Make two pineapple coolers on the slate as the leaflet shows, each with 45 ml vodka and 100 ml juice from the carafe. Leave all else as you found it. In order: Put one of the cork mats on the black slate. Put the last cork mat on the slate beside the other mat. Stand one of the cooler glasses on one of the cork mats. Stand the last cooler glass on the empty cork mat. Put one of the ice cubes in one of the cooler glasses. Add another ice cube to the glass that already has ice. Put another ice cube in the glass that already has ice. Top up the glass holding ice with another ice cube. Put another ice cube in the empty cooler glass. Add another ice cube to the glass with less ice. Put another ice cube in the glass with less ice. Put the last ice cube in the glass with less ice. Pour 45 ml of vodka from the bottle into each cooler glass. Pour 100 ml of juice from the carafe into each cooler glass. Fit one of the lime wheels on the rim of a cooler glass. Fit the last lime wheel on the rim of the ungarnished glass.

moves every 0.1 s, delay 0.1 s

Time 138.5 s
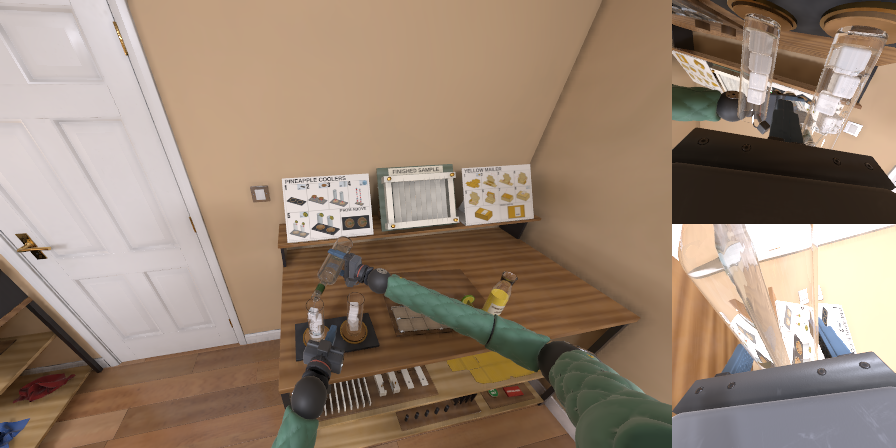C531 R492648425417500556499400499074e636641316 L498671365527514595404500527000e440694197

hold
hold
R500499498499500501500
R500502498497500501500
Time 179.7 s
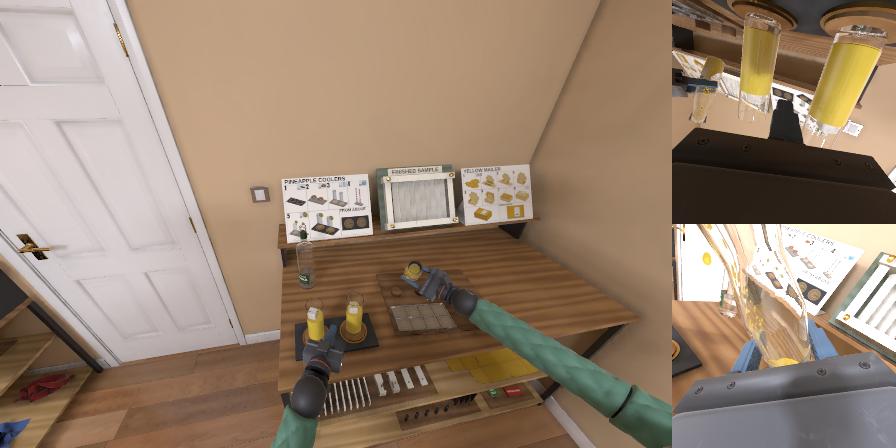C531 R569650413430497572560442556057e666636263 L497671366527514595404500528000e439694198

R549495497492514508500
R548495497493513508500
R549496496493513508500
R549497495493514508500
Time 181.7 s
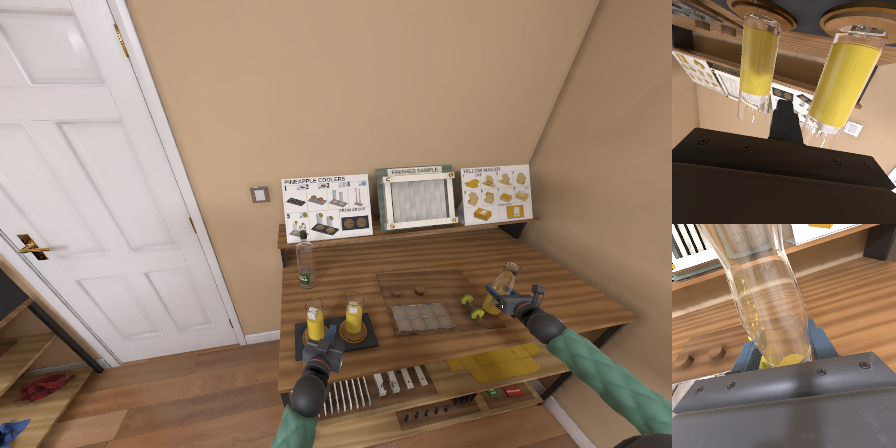C531 R652665404499524597600500501057e666635226 L497671366527514595404500527000e438694199

R499517498
R499510498
R499505498
R499501499
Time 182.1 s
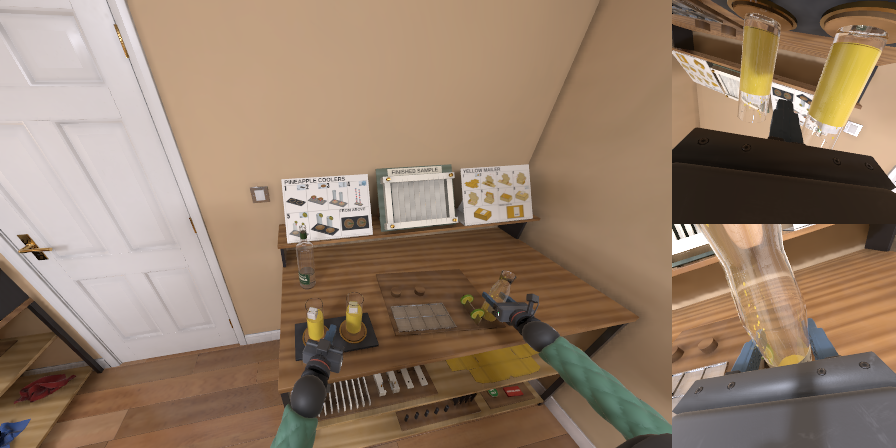C531 R652674404499524597600500501057e662641226 L497671366527514595404500527000e438694199

hold
hold
hold
R500500499500500500533 L501497494500500500540
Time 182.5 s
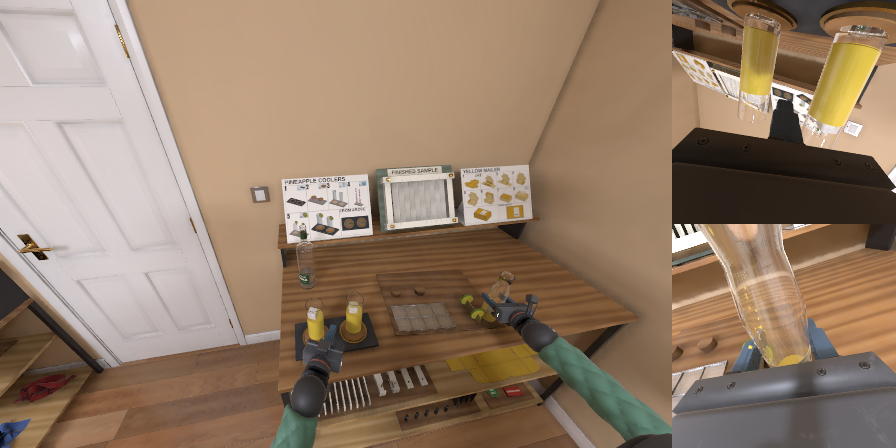C531 R652675404499524597600500501057e663641227 L497671366527514595404500527000e439694199

R500500497 L502495486500500500540
R500500491 L504493475500500500540
R499498481 L506490467500500500538
R499496466500500500500 L506487461
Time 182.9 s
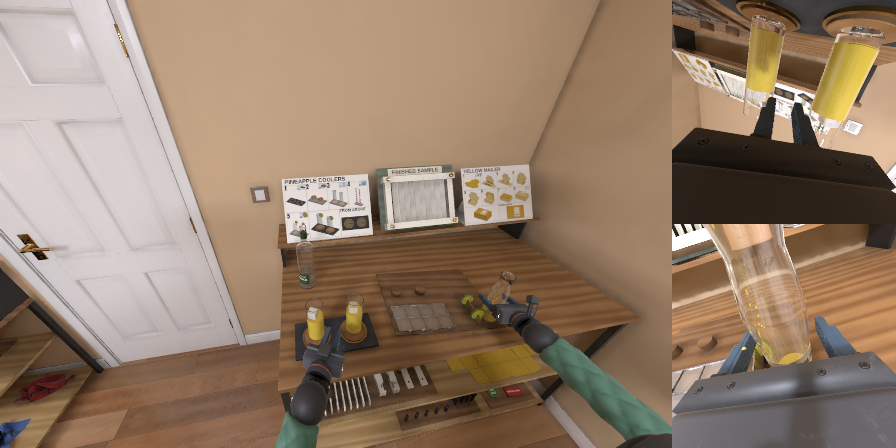C531 R652675402499524597600500501090e663640225 L498670360527514595404500527034e440693193

R499497455500501501500 L504487462
R497497462498505502500 L502490471
R495497477497510503460 L502494483
R495498492496514504460e476526493 L501498494
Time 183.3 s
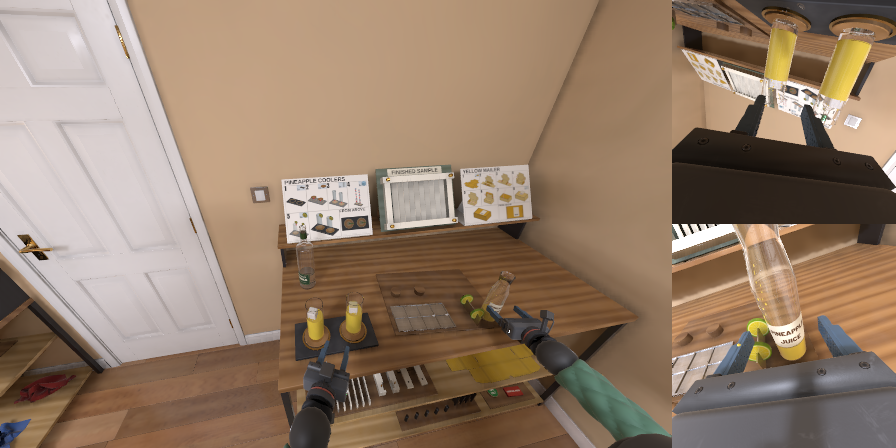C531 R652675388502526597600501498090e659640211 L500665346527514595404499527050e442690180

R495500500494516505460e474531503
R495500504494517505460e472534511
R495499503494518505464e470535516 L499499499
R495497503494518506500e469535520
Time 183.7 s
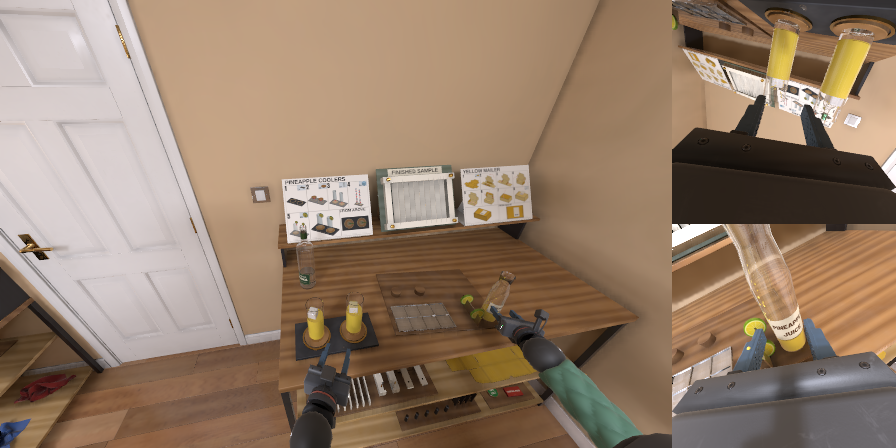C531 R650675386522534592596507475046e648653210 L501665345527514595404500527050e443689178

R494497503494517506500e470533524
R493498503494518505500e470531528
R493498504494518505500
R493499504494518506500
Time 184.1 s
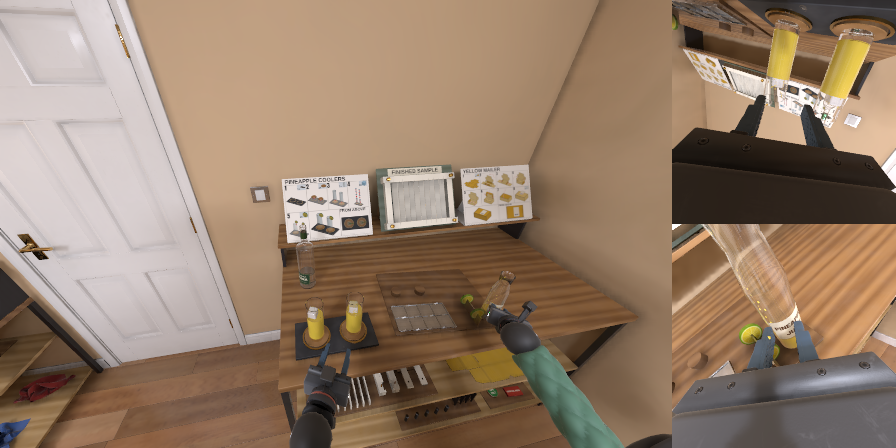C531 R648674388541544579585512449028e634667220 L501664344527514595404500527050e444689178

R493499503494518506500
R493498502494517505500
R493498502493517505500e475516539
R493498502494518506500e477513540
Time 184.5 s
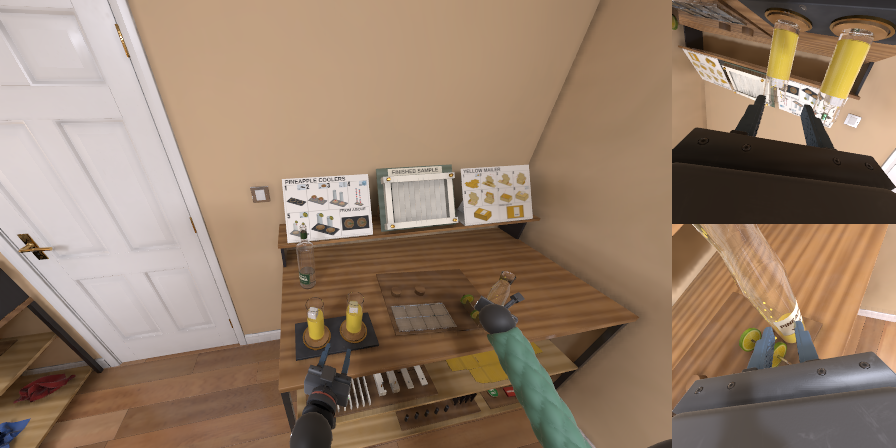C531 R645675389556555562568513428028e621678234 L501664344527514595404500527050e444689178

R492498502494518506500e475512542
R492498502494518505500e475511542
R491498502493518505500e475508543
R491497502494517506500e476505542
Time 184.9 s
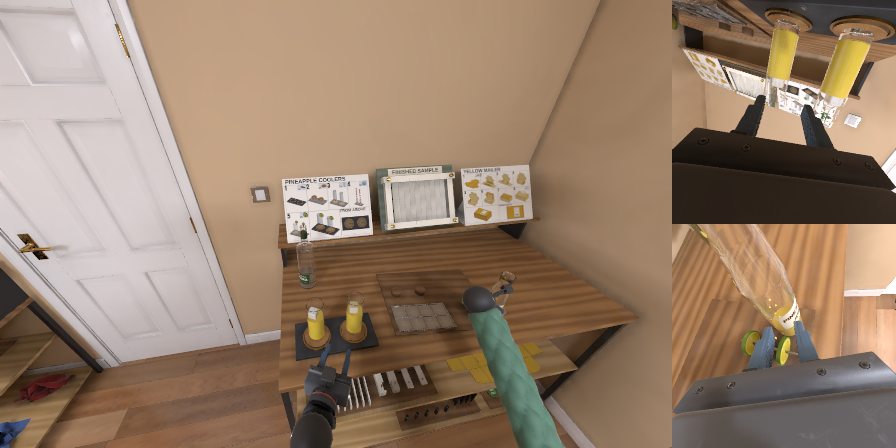C531 R643675391564565540545510411028e611683251 L501664344527514595404500527050e444689177

R491498502494517506500e478503541
R491498501494517505500
R492497501494516505500
R493497501496512504500
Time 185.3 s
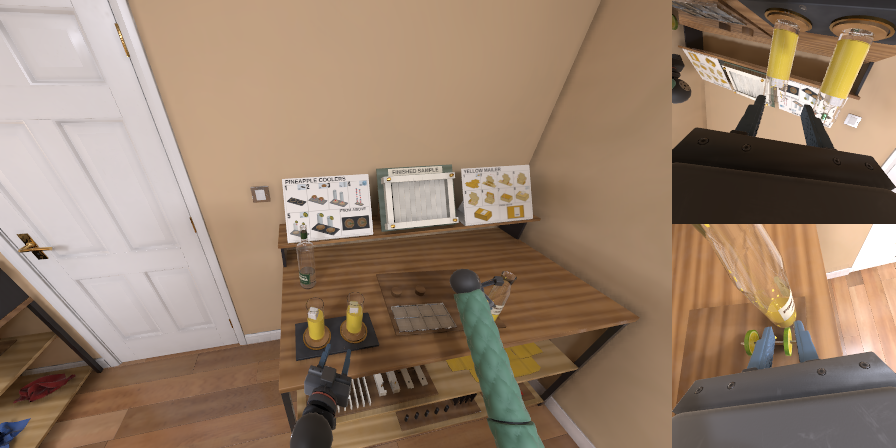C531 R639675392566573517520504402028e601685267 L501664344527514595404500527050e444689177

R495497500498507502500
hold
R499498499499501500500
hold
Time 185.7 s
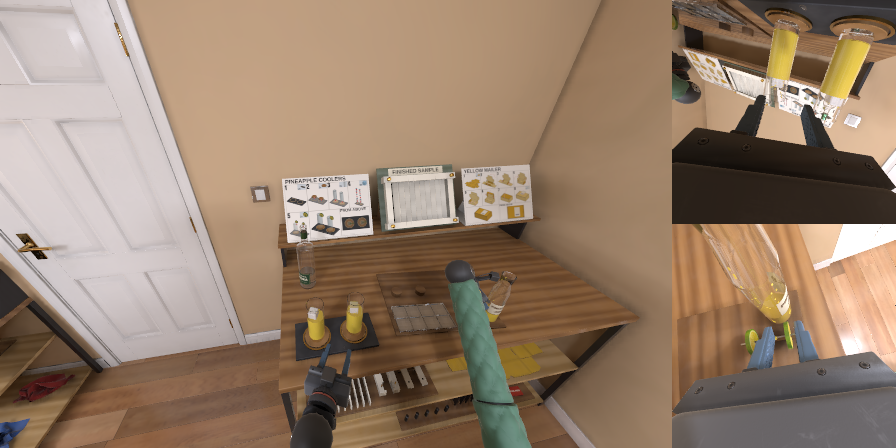C531 R637674392564577505508500400028e597685275 L501664344527514595404500527050e444689177

hold
hold
hold
R500503498
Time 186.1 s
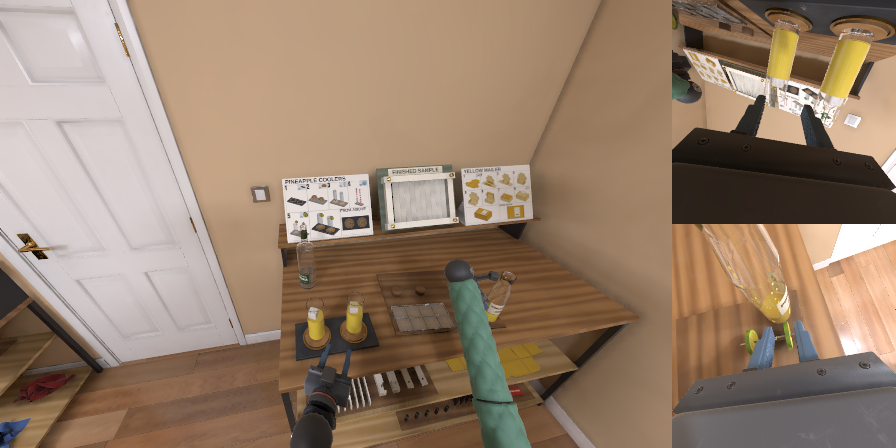C531 R637675392564577505508500400028e597685275 L501664344527514595404500527050e444689177

R499509498
R499517498
R499522499
R499519498e498502494
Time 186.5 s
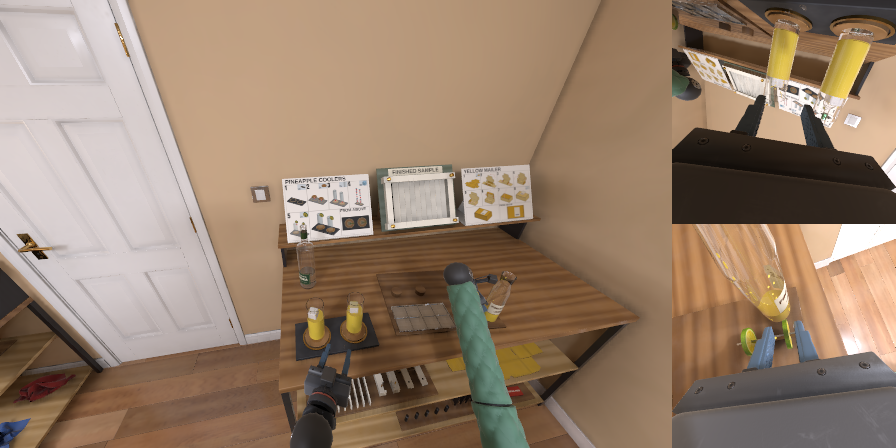C531 R637679392564577505508500400028e595686274 L501664344527514595404500527050e444689177

R498511499e500501497
R499504499
R499500499501500500472
R499499499
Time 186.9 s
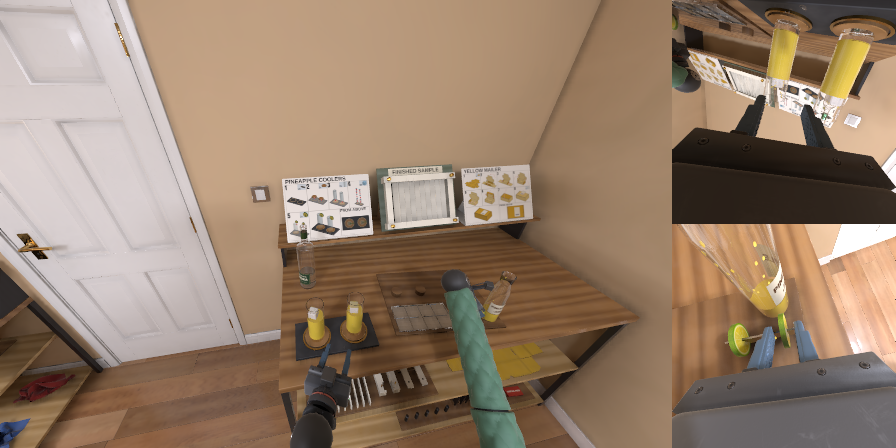C531 R637686392564577504507500400028e595686271 L501664344527514595404500527050e444689177

R499500499500500500500
hold
hold
hold
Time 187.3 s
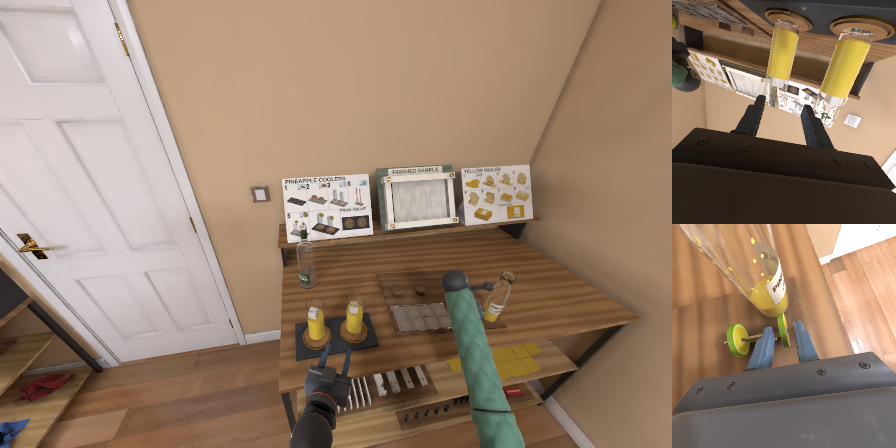C531 R637686392564577505507500400028e594687271 L501664344527514595404500527050e444689177

hold
hold
hold
hold
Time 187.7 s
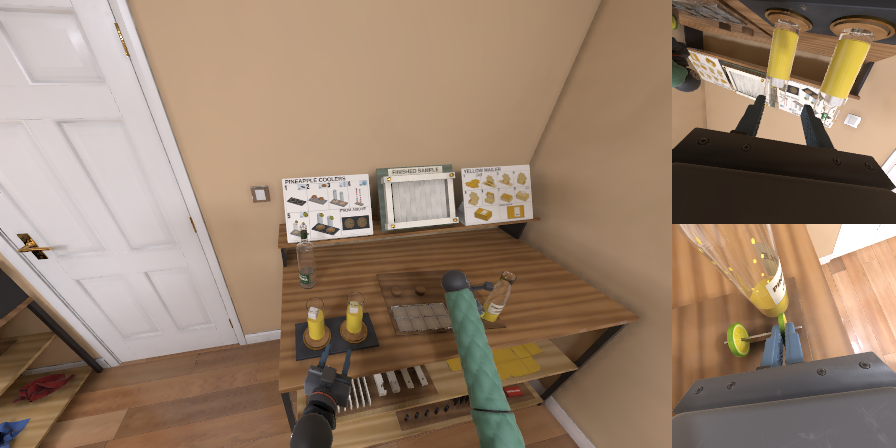C531 R637686392564577505507500400006e594687271 L501664344527514595404500527050e444689177

R499490499
R499480499
R499469498
R497463498500499500500e508494513
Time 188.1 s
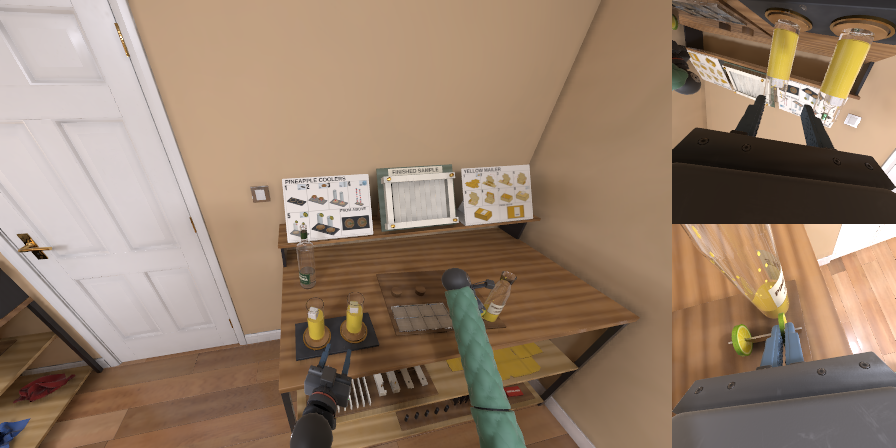C531 R637682392564577505508500400005e595686272 L501664344527514595404500527050e444689177

R488470499500493500500e509495505
R478481500500486500500
R472489499500482500500
R471493499500481500500
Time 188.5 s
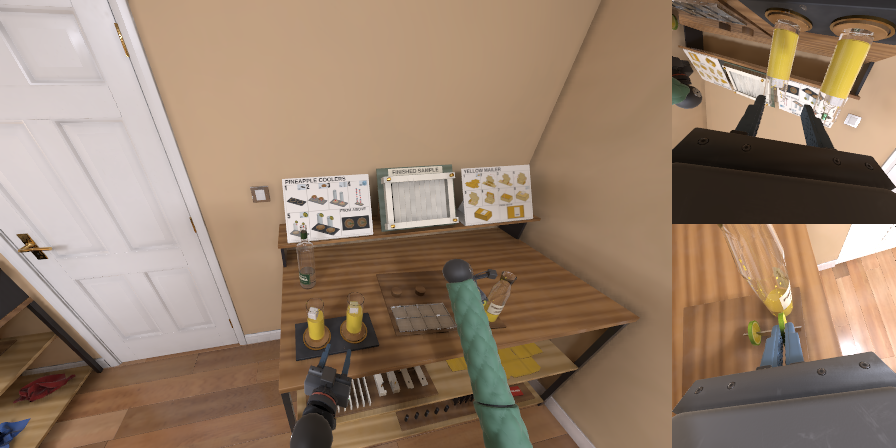C531 R632671392563577512518500402005e598685273 L501665344527514595404500527050e444689177

R474496500500480500500
R478496501500480500500e513499484
R478495500500481500500e514498486
R476494500500481500500e512498487
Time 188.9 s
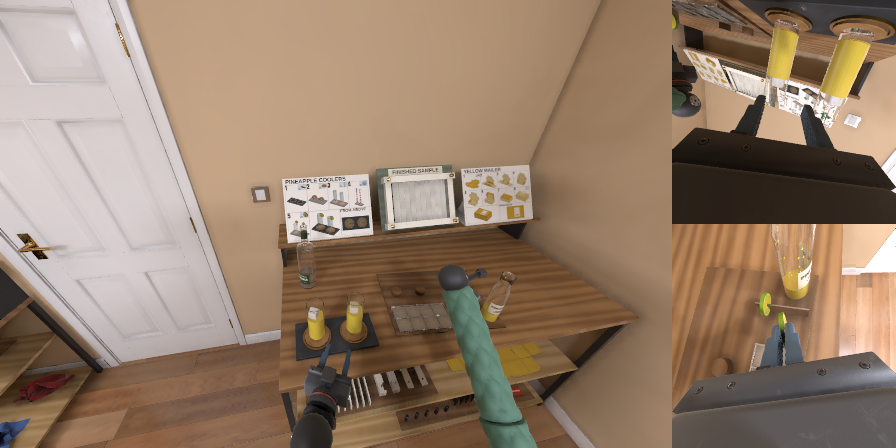C531 R621669393557576530546500411005e602685266 L501664344527514595404500527050e445689177

R474493500500481500500e511497488
R471491500501480501500e512496490
R469490499500480501500
R468489498500481500500
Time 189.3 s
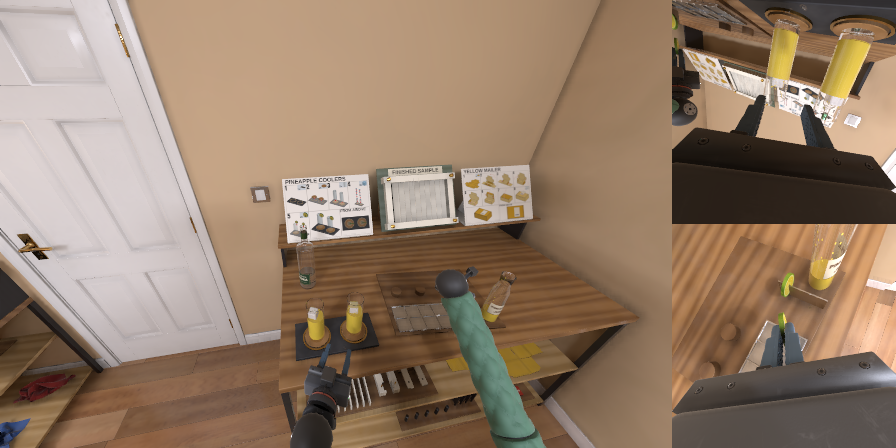C531 R609667393546576545570500429005e607684260 L501665344527514595404500527050e444689177

R467487499500481500500
R464487499500481500500
R462486498500481501500
R461485497500481501500e511494504
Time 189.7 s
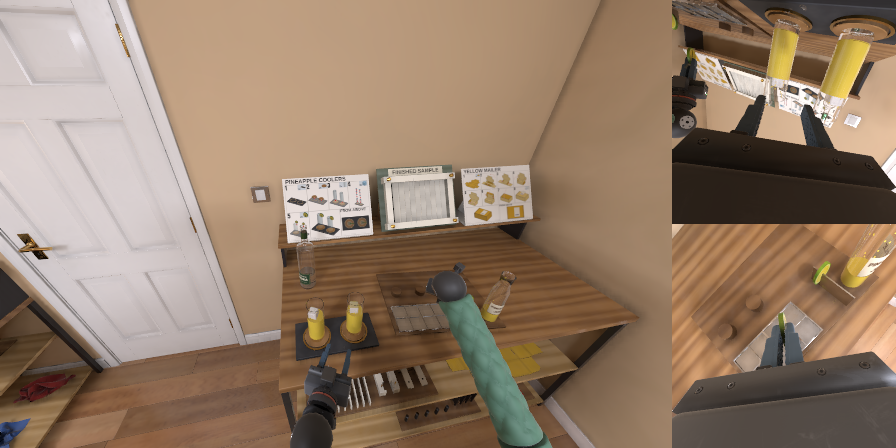C531 R595662393531577556588499452005e611683259 L501665344527514595404500527050e444689177

R460484497500480500500e513493507
R461485497500480500500e511494509
R465486498500481501500
R467486498500480501500
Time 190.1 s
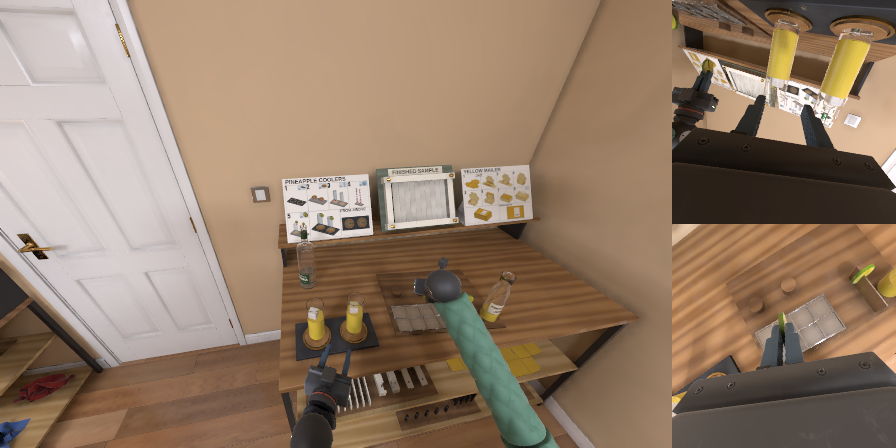C531 R578656392514577563598499480005e615680261 L501665344527514595404500527050e444689177

R468486497500480500500
R468486497501480500500
R466486497500481501500
R464485496500481501500
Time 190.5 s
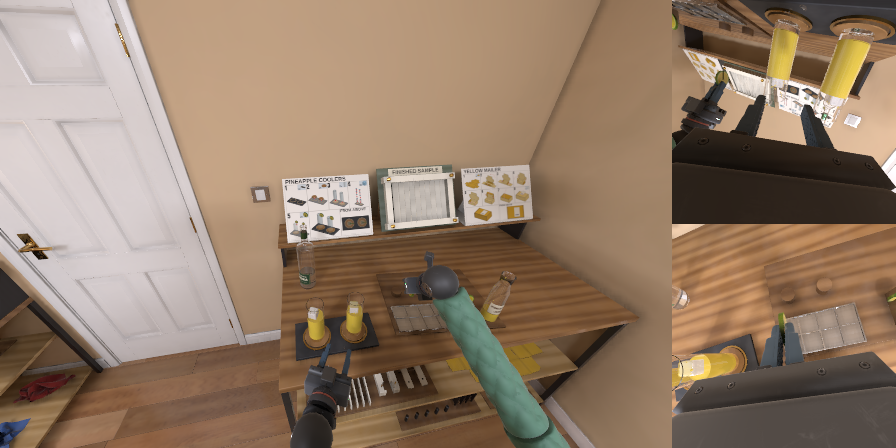C531 R564651391495577564600499509005e620677265 L501665344527514595404500527050e444689177

R464486496500480500500
R463486495500480500500
R464487495500480500500
R466488495500480501500
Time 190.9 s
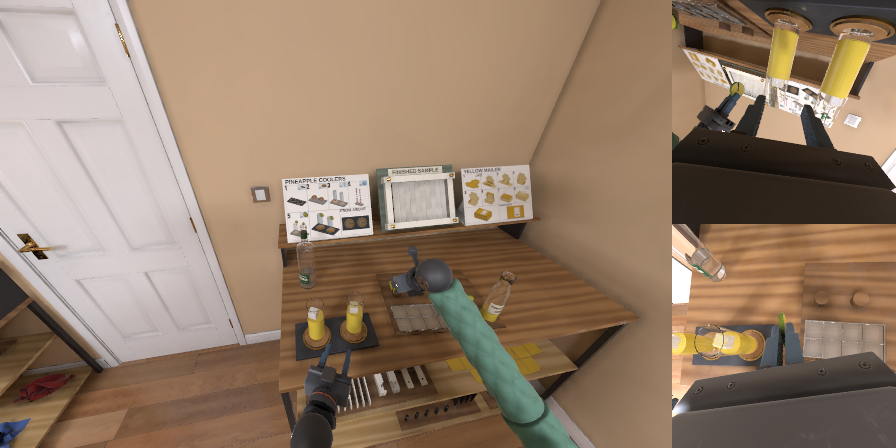C531 R548645390476577560593500538005e622674274 L501665344527514595404500527050e444689177

R467489494500481501500
R468490494500481500500
R469491494500481500500e497494521
R468491494500480500500e495495521
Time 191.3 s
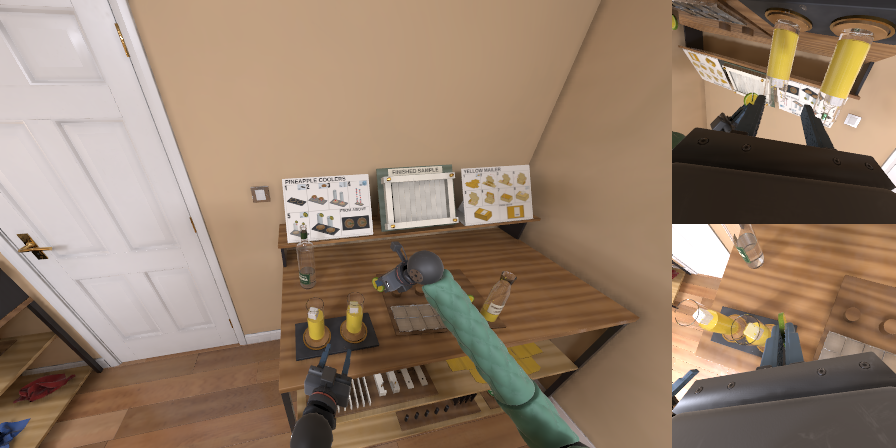C531 R534641387460577550578500563005e623671283 L501664344527514595404500527050e444689177

R469493493500480500500
R471493493500480500500
R472494492500481501500
R473495492499481501500
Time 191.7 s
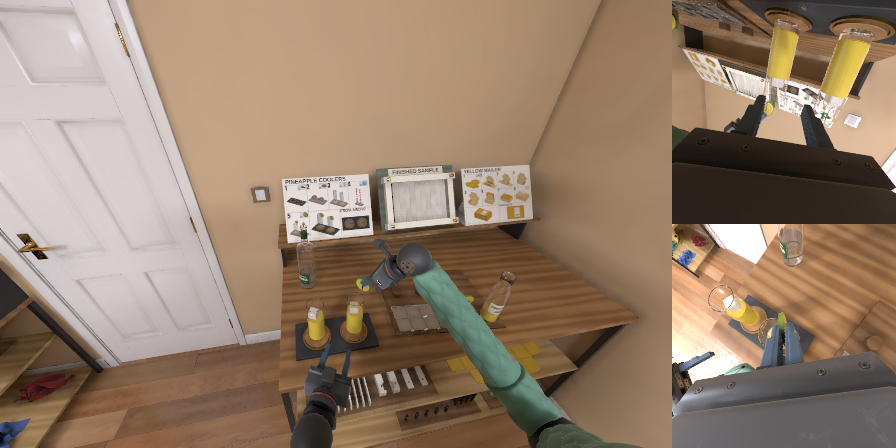C531 R521639385447577536555499583005e622668292 L501665344527514595404500527050e445689177

R473496492500480500500e490496521
R473497492500480500500
R472498491500481500500
R470498490500481500500
